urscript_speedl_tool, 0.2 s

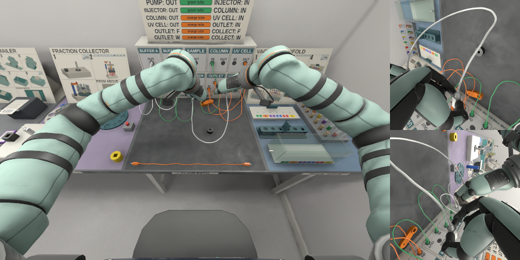R 109 293 420, 8 70 71, -99 11 1, 4, tips 15 25 91, 17 46 92, 5 38 52. L -8 320 421, -30 64 71, -90 -43 1, 4, tips 15 -27 91, 15 -49 91, 6 -37 53. Base. Head 0 46. Camera 1392, 0 78 62, 100 0 0

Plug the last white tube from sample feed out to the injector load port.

speedl(in_tool([0.000, 0.000, 0.000, 0.00, 0.00, 0.00]), a=5) # right
rq_move(255) # right
set_thumb([0.000, 0.000, 0.000]) # right
set_index([0.000, 0.000, 0.000]) # right
set_middle([0.000, 0.000, 0.000]) # right
speedl(in_tool([0.003, 0.001, 0.002, 0.00, 0.00, 0.00]), a=5) # left
rq_move(255) # left
set_thumb([0.000, 0.000, 0.000]) # left
set_index([0.000, 0.000, 0.000]) # left
set_middle([0.000, 0.000, 0.000]) # left
set_base([0.000, 0.000, 0.00])
set_head([0.00, 0.00])
